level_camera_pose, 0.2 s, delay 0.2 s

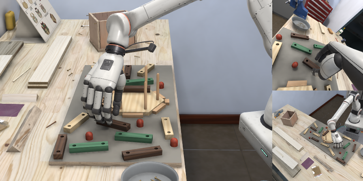R -86 677 1298, 0 100 0, -41 0 -91, 40, tips 21 36 176, 29 97 178, 6 97 178, -17 98 173, -39 101 155. Base. Camera 736, 0 42 91, 100 1 0
R479669574500600500459500409040t500500500i500500500m500500500r500500500l500500500 B500500500

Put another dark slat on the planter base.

R479673575500600500459500409028t500507500i501492500m500491500r499492500l500492500
